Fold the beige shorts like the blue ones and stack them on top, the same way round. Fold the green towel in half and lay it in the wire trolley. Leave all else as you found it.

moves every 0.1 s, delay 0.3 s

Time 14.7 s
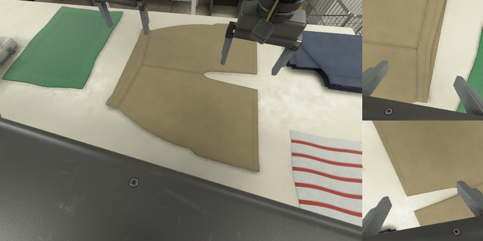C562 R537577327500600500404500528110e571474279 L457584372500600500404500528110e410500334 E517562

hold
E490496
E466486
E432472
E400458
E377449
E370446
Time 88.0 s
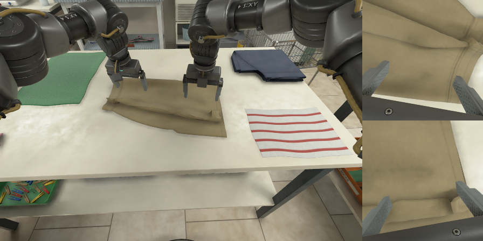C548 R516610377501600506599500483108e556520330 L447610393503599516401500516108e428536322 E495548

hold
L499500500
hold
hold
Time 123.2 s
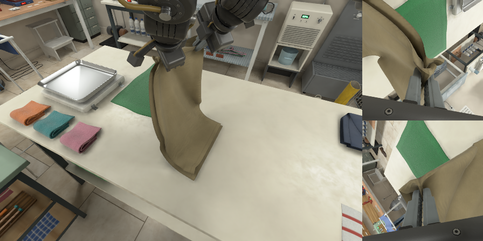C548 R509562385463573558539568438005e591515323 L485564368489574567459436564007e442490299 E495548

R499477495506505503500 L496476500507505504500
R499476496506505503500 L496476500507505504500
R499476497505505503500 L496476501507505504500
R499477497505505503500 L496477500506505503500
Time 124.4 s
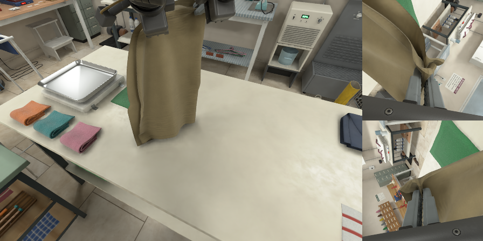C548 R507534381469553579518585451005e588500316 L481536369495552585481416550007e433477287 E495548

R500492498e499489492 L499493500502501501500
R500496499501501500500e499494496
Re499497498 L500498499
hold
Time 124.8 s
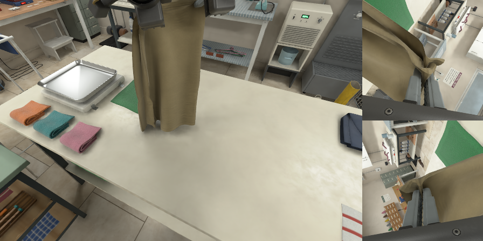C548 R507530380471550582516587453005e587496313 L480533369496549587484414548007e431476286 E495548

hold
hold
hold
hold
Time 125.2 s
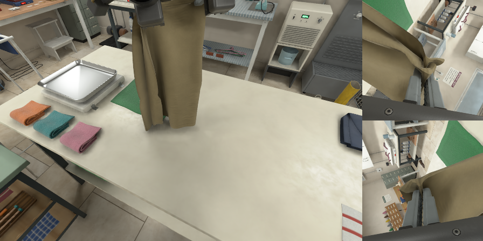C548 R507530380472549582516587453005e586495312 L480532369496549587484414548007e431476285 E495548

hold
hold
hold
hold
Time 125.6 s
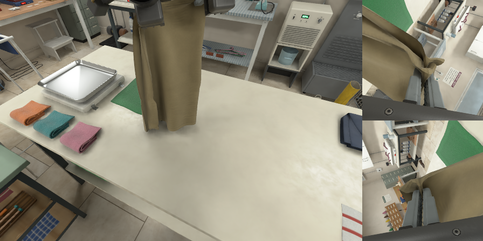C548 R507530380472549582516587453005e586495312 L480532369496549587484414548007e431476285 E495548

hold
hold
hold
hold
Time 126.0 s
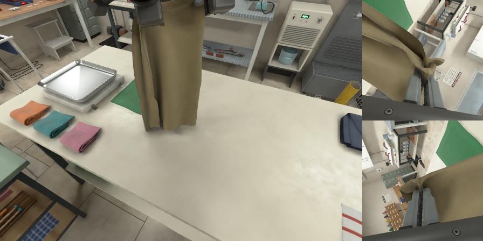C548 R507530380472549582516587453005e586495312 L480532369496549587484414548007e431476285 E495548

hold
hold
hold
hold
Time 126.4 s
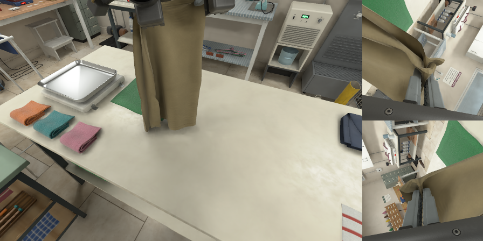C548 R507530380472549582516587453005e586495312 L480532369496549587484414548007e431476285 E495548

hold
hold
hold
hold
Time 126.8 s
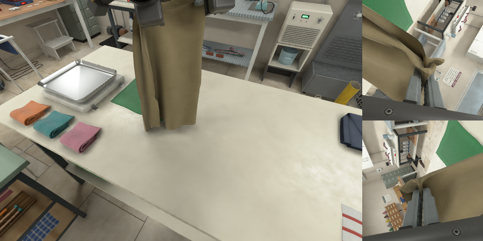C548 R507530380472549582516587453005e586495312 L480532369496549587484414548007e431476285 E495548

hold
hold
hold
hold
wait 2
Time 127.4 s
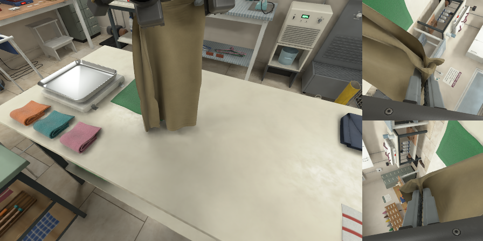C548 R507530380472549582516587453005e586495312 L480532369496549587484414548007e431476285 E495548

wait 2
R500496499501500498500 L499497500501501498500
R500492498502500496500 L499495500502501495500
R499487498503500493500 L499494500503500493500
R498484498503500491500e488483489 L499493499503500492500
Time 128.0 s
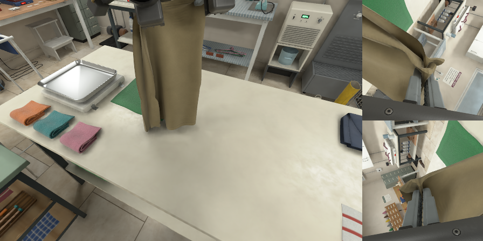C548 R507530380472549582516587453005e586495312 L480532369497549587484414548007e431476285 E495548

R499482499503500491500e487478484 L500493499503500491500
R500483499504500491500e487480485 L501492499504500491500
R501483499504500491500e487484488 L501492500504500491500
R500484500503500491500e486484487 L501493500504500491500
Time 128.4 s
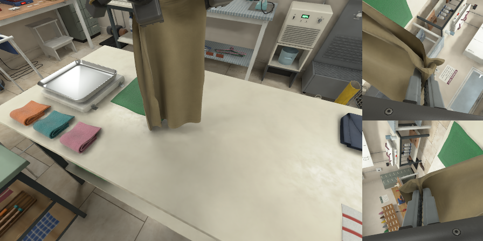C548 R507526379475549583523587456005e583491310 L480530370501546589477414545007e427476285 E495548

R500486500503500492500e488485487 L500495500503500493500
R499489499503500494500e490488488 L500496500502500494500
R500493499e495493493
hold
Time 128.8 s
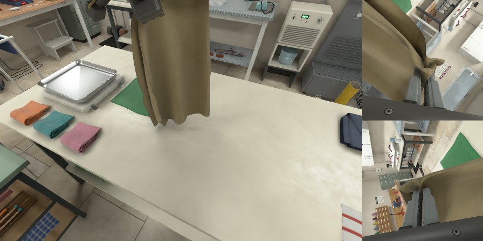C548 R507518379482548586535585460005e576482303 L480527370507541591464416540007e422477285 E495548

hold
hold
hold
L499499499
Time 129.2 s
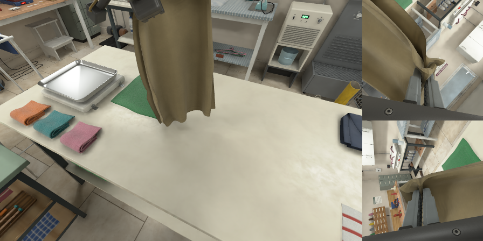C548 R506516379484547587539584462005e576481301 L481526370509539591461417540007e421477286 E495548

hold
hold
hold
hold
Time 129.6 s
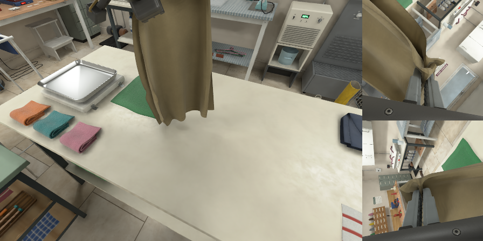C548 R506516379484547587538584462005e575481301 L480527370509540591461417540007e421477286 E495548

hold
hold
hold
hold
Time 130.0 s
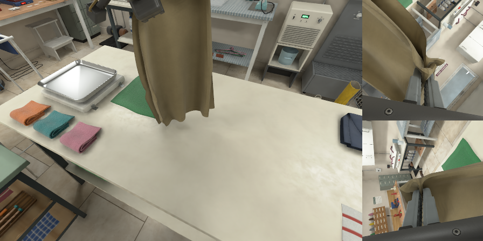C548 R507516379484547587538584462005e575481301 L481526370509540591461417540007e421477286 E495548

hold
hold
hold
hold
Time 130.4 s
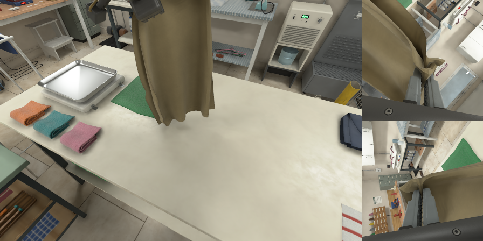C548 R507516379484547587538584462005e575481301 L481526370509540591461417540007e421477286 E495548

hold
hold
hold
hold
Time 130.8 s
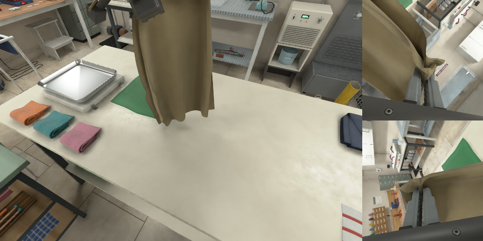C548 R507516379484547587538584462005e575481301 L481526370509540591461417540007e421477286 E495548

hold
R500498500 L500498499
R500492500e499492500 L500492499e498493501
R500484499e499483500 L499484499e498485501
R500478499e499478500 L499478499e499478501
R501480499e499480501 L499480498e500480500
R501486499e499486500 L500486499e500486500
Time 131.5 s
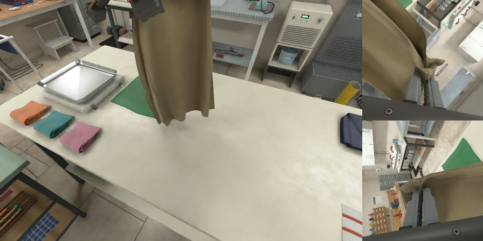C548 R506516379484547587538584462005e575479301 L481526370509540591461417540007e421476286 E495548

Re499494500 Le500494500
hold
hold
hold
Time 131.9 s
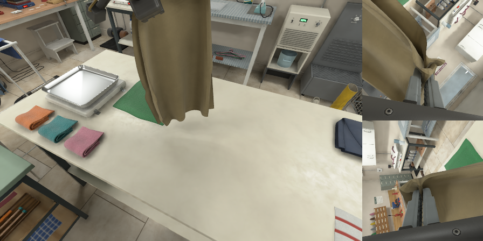C548 R507516379484547587539584462005e575481301 L480526370509539591461417540007e421477286 E495548

hold
hold
hold
hold
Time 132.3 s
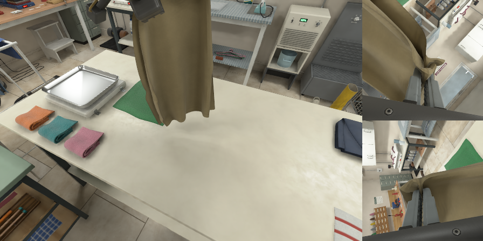C548 R507516379484547587538584462005e575480301 L481527370509540591461417540007e421477286 E495548

B497500500
B489500500
B478500500
L500497494 B466500500
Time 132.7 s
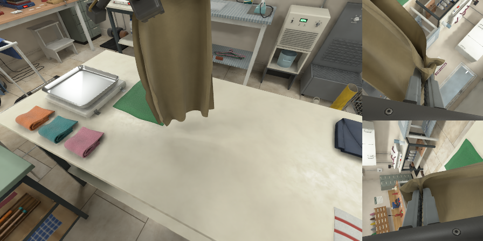C548 R507516379484547587538584462005e575480301 L481526370509540591461417540007e421477285 E495548

B457500500
B448500500
B442500500
B437500500
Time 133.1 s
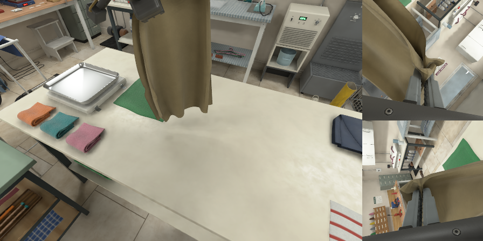C548 R507517379484548586539584461005e576480297 L480527370509540591461417540007e421477282 E495548

B433500500
B433500500
B435500500
B437500500
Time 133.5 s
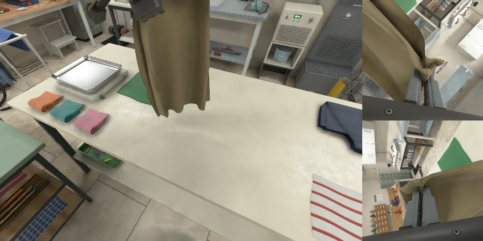C548 R507516379484547587538584461005e576480297 L480527370509540591461417540007e421477282 E495548

B441500499
B449500499
B457500500
B466500500
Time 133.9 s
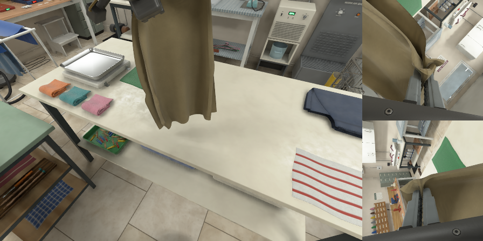C548 R507516379484547587538584462005e575480301 L481526370509539592461417540007e421477286 E495548

B477500500
B489500500
B497500498
B500500492
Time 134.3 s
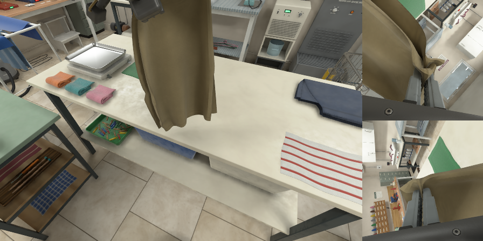C548 R507516379484547587538584462005e575481301 L480526370509539592461417539007e421477286 E495548

B501500484
B501500476
R503498497 B500500468
R503498498 L503498497 B499500460
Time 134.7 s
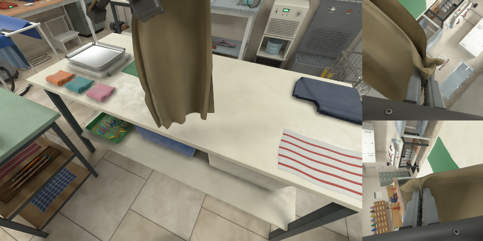C548 R507517379484547587539584461005e576480300 L481527370509540591461417540007e422477286 E495548

R502499499500501500500 L502499499 B500500453
B500500447
R501500501 B500500441
B500500436
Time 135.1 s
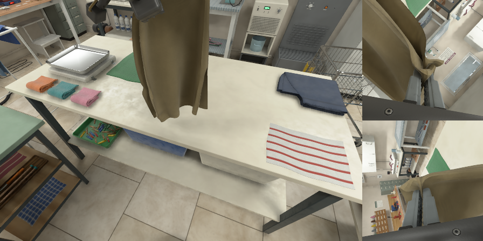C548 R507516379484547587539584462005e576481301 L481526370509539591461417540007e421477286 E495548

L502499498 B500500431
L502499498500501500500 B500500426
R503499499 B500500423
B500500420
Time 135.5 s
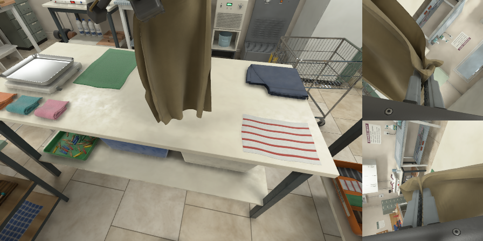C548 R507516379484547587538584461005e576480301 L481526370509540591461417540007e422477286 E495548

B500500417
B500500416
B500500417
B500500416
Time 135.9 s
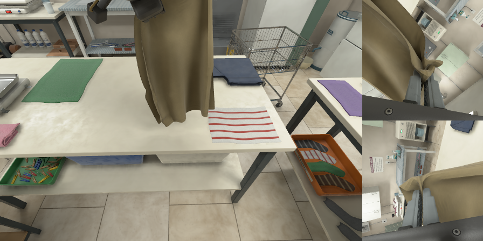C548 R507516379484547587538584461005e576480301 L481526370510540591461417540007e421478286 E495548

B500500417
B500500419
B500500421
B500500424
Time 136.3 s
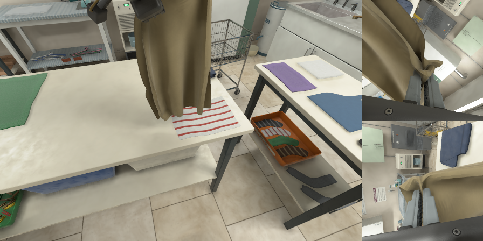C548 R507516379484547587538584461005e576480301 L481526370510540591461417540007e421478286 E495548

B500500429
B500500433
R499499499 B500500438
B500500444
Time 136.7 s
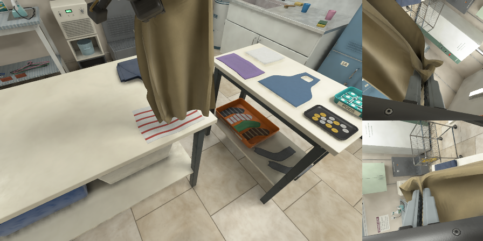C548 R507516379484547587538584461005e578480299 L481526370510540591461417540007e423478288 E495548

B500500450
R499499499 L498499499 B500500457
B500500464
B500500473
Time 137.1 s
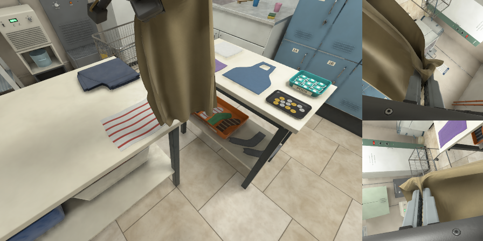C548 R507516379484547587538584461005e577480300 L481526370509540591461417540007e422478287 E495548

R498499500 B500500480
L498500499 B500500488
R498500500 L497500499 B501500496
B507500508
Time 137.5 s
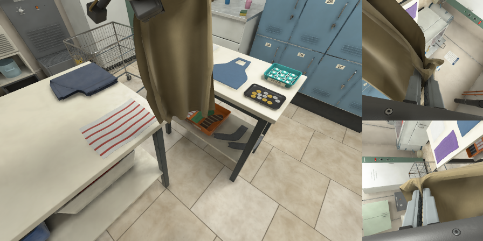C548 R507516379484547587538584461005e576480300 L481526370509540591461417540007e421478286 E495548

B518500523
R498500502 L497500502500499500500 B531501538
R496502506 B542502551
L495504507 B550503560
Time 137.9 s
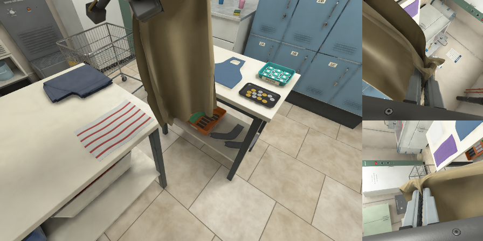C548 R507516379484547587538584462005e573481305 L480526370509539591461417540007e419478288 E495548

R496502505 B557503567
R497500501500499499500 B560504570
L498498497 B562504574
B560504572
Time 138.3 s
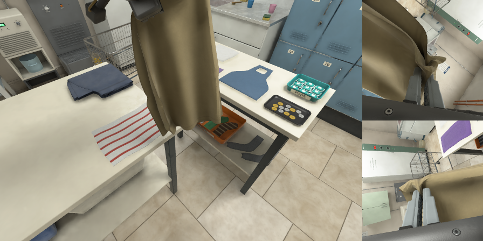C548 R506516379484547587538584461005e572480306 L480526370508540591461417540007e418477287 E495548

B556504566
B550503559
B541502546
B530501535
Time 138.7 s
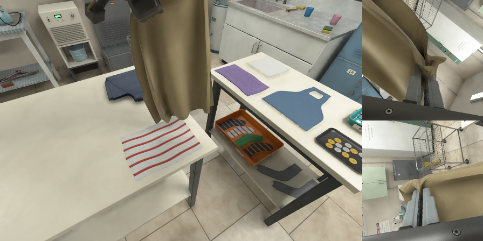C548 R506516379484548586539584461005e575480301 L480526370509540591461417540007e420477285 E495548

L503497494 B518501522
R504497494 L504497494
R505496494501501500500
R504497495
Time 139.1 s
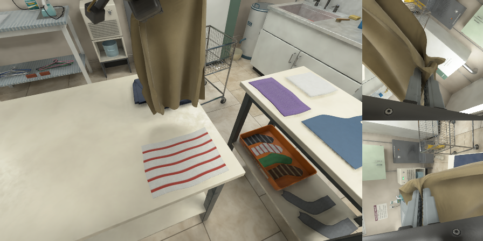C548 R506517379484548586539583461005e575480301 L480527370509540591461417540007e421477285 E495548

hold
R499501502500500500500 L498500502500500500500
hold
hold
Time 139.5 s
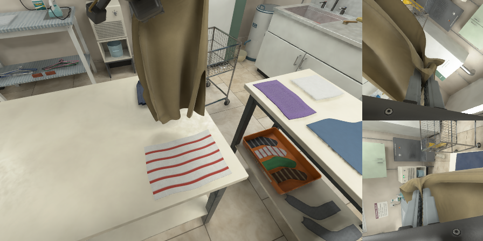C548 R507516379484547587539584461005e574480302 L480526370509539592461417540007e420478287 E495548

hold
hold
hold
L499500500500500500500
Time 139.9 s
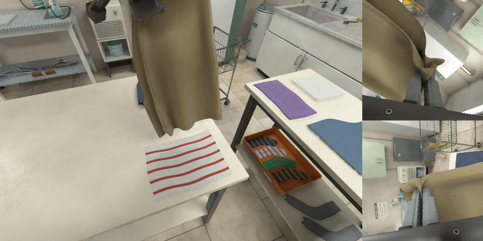C548 R507516379484548586539584461005e575480301 L481526370509540591461417540007e421477286 E495548

hold
hold
hold
hold
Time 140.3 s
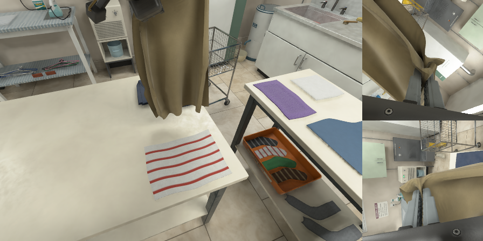C548 R507516379484548587538584461005e575480301 L480526370509540591462417540007e421478286 E495548

hold
hold
hold
hold
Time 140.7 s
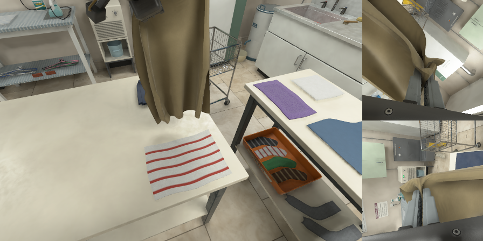C548 R507516379484548587538584461005e575480301 L480526370509540591462417540007e421478286 E495548

hold
hold
hold
hold
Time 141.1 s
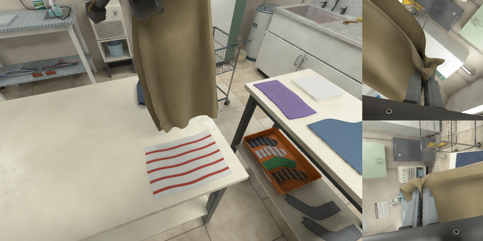C548 R507516379484548586538584461005e575480301 L480526370509540591462417540007e421478286 E495548

hold
hold
hold
hold
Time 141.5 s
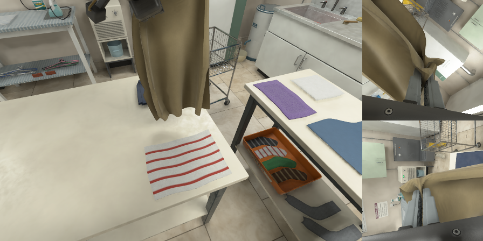C548 R507516379484548587538584461005e575480301 L480526370509540591462417540007e421478286 E495548

hold
hold
hold
hold
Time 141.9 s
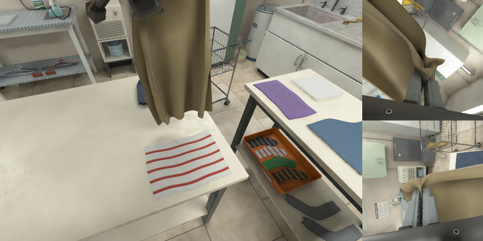C548 R507516379484548587538584461005e575480301 L480526370509540591462417540007e421478286 E495548

hold
hold
hold
hold
